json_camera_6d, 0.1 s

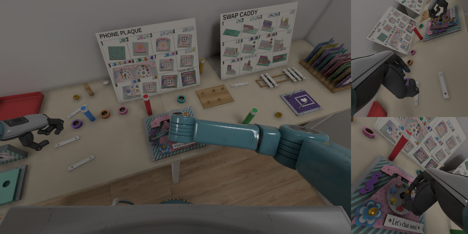R 0 48 639, 1 54 84, -4 -84 54, 2, tips 18 34 106, 18 58 108, 7 45 63. L -392 69 507, 0 54 84, -51 73 -46, 13, tips 18 -27 106, 17 -67 108, 6 -43 74. Base. Head 0 57. Camera 1389, 0 -54 -84
{"right": {"position": [0.000, 0.048, 0.639], "rotation": [-0.999, 0.041, -0.012, -0.041, -0.839, 0.542], "gripper": 0.002, "thumb": [0.018, 0.034, 0.106], "index": [0.018, 0.058, 0.108], "middle": [0.007, 0.045, 0.063]}, "left": {"position": [-0.392, 0.069, 0.507], "rotation": [0.862, 0.427, -0.273, -0.507, 0.728, -0.462], "gripper": 0.013, "thumb": [0.018, -0.027, 0.106], "index": [0.017, -0.067, 0.108], "middle": [0.006, -0.043, 0.074]}, "base": [0.000, 0.000, 0.000], "head": [0.000, 0.999]}

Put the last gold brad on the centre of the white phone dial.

{"right": {"position": [0.000, 0.051, 0.644], "rotation": [-0.999, 0.041, -0.013, -0.042, -0.839, 0.542], "gripper": 0.000, "thumb": [0.019, 0.045, 0.100], "index": [0.020, 0.045, 0.100], "middle": [0.007, 0.045, 0.063]}, "left": {"position": [-0.392, 0.069, 0.507], "rotation": [0.862, 0.427, -0.273, -0.507, 0.728, -0.462], "gripper": 0.014, "thumb": [0.017, -0.027, 0.106], "index": [0.017, -0.067, 0.108], "middle": [0.006, -0.043, 0.074]}, "base": [0.000, 0.000, 0.000], "head": [0.000, 0.998]}
